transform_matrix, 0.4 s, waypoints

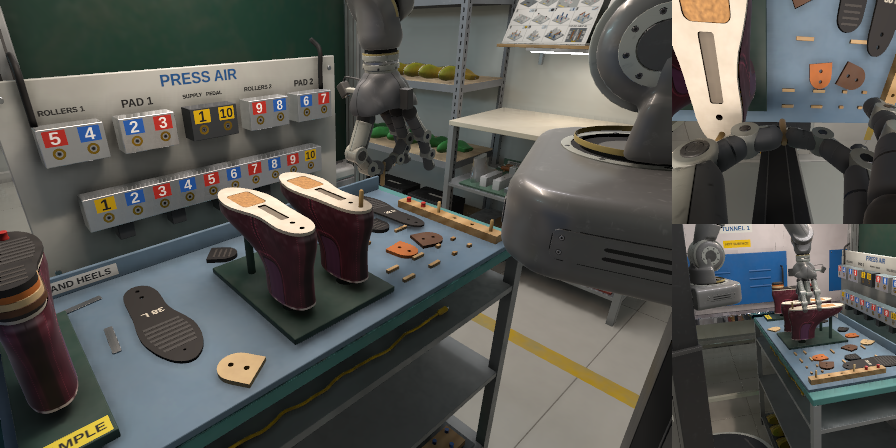R 421 -145 232, -2 -6 -100, -34 -94 6, 1, tips 0 -13 157, 30 94 176, 0 11 159, -30 95 176. Base. Camera 108 547 479, 47 -78 -42, -86 -51 -2
matrix: 0.941 -0.337 -0.018 0.421 -0.337 -0.939 -0.062 -0.145 0.004 0.065 -0.998 0.232; gripper: 0.001; thumb: 0.000 -0.013 0.157; index: 0.030 0.094 0.176; middle: 0.000 0.011 0.159; ring: -0.030 0.095 0.176
base: 0.000 0.000 0.000

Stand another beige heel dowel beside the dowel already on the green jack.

matrix: 0.942 -0.335 -0.019 0.445 -0.336 -0.940 -0.055 -0.076 0.000 0.059 -0.998 0.241; gripper: 0.000; thumb: 0.000 0.001 0.147; index: 0.030 0.095 0.176; middle: 0.000 -0.012 0.142; ring: -0.030 0.095 0.177
